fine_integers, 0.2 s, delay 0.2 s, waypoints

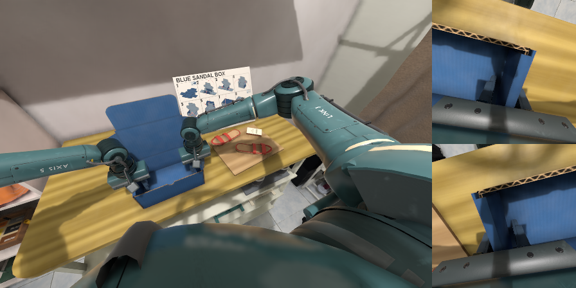R 464 -115 23, 1 0 -100, -1 100 0, 34. L 462 111 23, 1 0 -100, -1 100 0, 34. Base. Head -25 45. Camera 103 -34 524, 64 -30 -71, -42 -91 0
46435,-11474,2350,-87,31309,-65,3395,46158,11059,2286,-156,31339,-57,3357,0,0,0,-4364,7867

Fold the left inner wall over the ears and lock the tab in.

46595,-11495,8468,-102,31312,-78,3395,46018,11279,7411,-170,31429,79,3357,12,-16,-5,-4359,7866
